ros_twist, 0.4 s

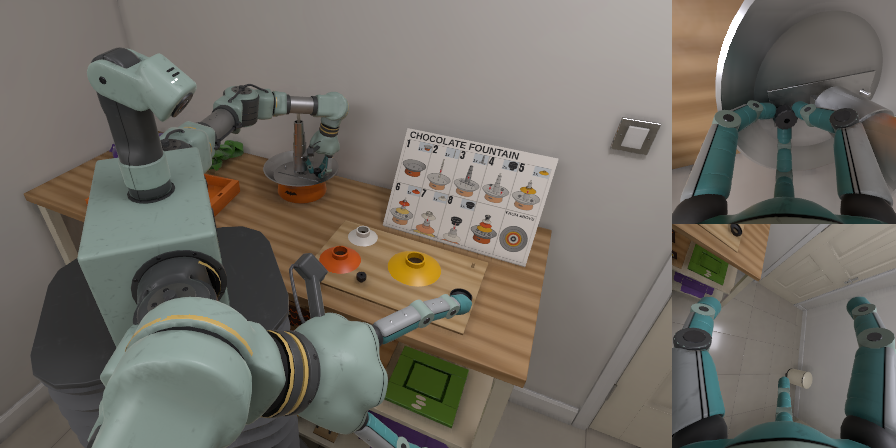R 259 -404 446, 80 19 -57, 46 -81 36, 142, tips 0 -82 147, 71 41 147, -71 41 147. L 463 597 93, -19 17 -97, -93 30 23, 19, tips 0 19 146, 15 -10 145, -14 -8 143. Camera 103 -636 820, 26 76 -59, 95 -32 0

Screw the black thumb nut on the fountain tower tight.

right_twist: {linear: {x: -0.001, y: -0.001, z: 0.000}, angular: {x: 0.00, y: 0.00, z: 0.00}}
right_gripper: {position: 0.142}
right_thumb: {thumb_x: 0.000, thumb_y: 0.000, thumb_z: 0.000}
right_index: {index_x: 0.000, index_y: 0.000, index_z: 0.000}
right_middle: {middle_x: 0.000, middle_y: 0.000, middle_z: 0.000}
left_twist: {linear: {x: -0.002, y: -0.001, z: 0.000}, angular: {x: 0.22, y: -0.22, z: 1.14}}
left_gripper: {position: 0.024}
left_thumb: {thumb_x: 0.000, thumb_y: 0.046, thumb_z: 0.021}
left_index: {index_x: 0.049, index_y: -0.036, index_z: 0.031}
left_middle: {middle_x: -0.048, middle_y: -0.023, middle_z: 0.023}
